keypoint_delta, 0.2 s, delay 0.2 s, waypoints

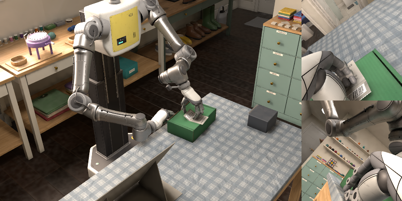R 67 1158 1578, 60 62 52, 46 -79 41, 0, tips 18 44 134, 25 55 135, 6 53 135, -11 55 131. L 167 1087 1515, -8 100 5, -81 -9 57, 43, tips 13 -18 132, 24 -75 134, 6 -79 134, -12 -77 131. Base. Camera 2059, -2 55 84, 100 4 0

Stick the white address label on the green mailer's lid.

R501500500497504498502497501t500503499i499497499m500499499r500500500 L504505495460495530541505473t497514502i501459498m500467500r500478501 B500500500
